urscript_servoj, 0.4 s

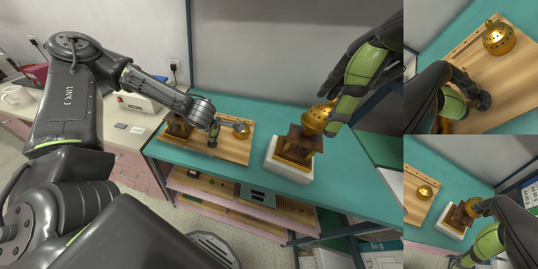R joints 138 28 -84 110 -77 97 -96, 358 -48 1196, 0 0 -100, 100 0 0, 96, tips 15 -12 123, 21 106 124, 4 106 125, -13 107 122, -28 104 102. L joints 121 47 -126 131 58 -70 100, 435 187 919, 1 1 -100, -99 -17 -1, 5, tips 15 -36 124, 24 -56 125, 6 -56 125, -10 -40 65, -22 -40 59. Torso joints 356. Camera 91 41 1326, 60 35 -72, 50 -87 0
servoj([2.4027, 0.4868, -1.4703, 1.9239, -1.3496, 1.6892, -1.6833]) # right
rq_move(0) # right
set_thumb([0.015, -0.012, 0.123]) # right
set_index([0.021, 0.106, 0.124]) # right
set_middle([0.004, 0.106, 0.125]) # right
set_ring([-0.013, 0.107, 0.122]) # right
set_little([-0.028, 0.104, 0.102]) # right
servoj([2.1157, 0.8190, -2.1970, 2.2886, 1.0201, -1.2292, 1.7508]) # left
rq_move(242) # left
set_thumb([0.015, -0.036, 0.124]) # left
set_index([0.024, -0.056, 0.125]) # left
set_middle([0.006, -0.056, 0.125]) # left
set_ring([-0.010, -0.040, 0.065]) # left
set_little([-0.022, -0.040, 0.059]) # left
set_torso([0.356])

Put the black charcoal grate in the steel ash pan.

servoj([2.1199, 0.8206, -2.1944, 2.2889, 1.0261, -1.2306, 1.7466]) # left
rq_move(255) # left
set_thumb([0.016, -0.047, 0.121]) # left
set_index([0.022, -0.050, 0.123]) # left
set_middle([0.005, -0.050, 0.122]) # left
set_ring([-0.010, -0.040, 0.061]) # left
set_little([-0.021, -0.040, 0.055]) # left
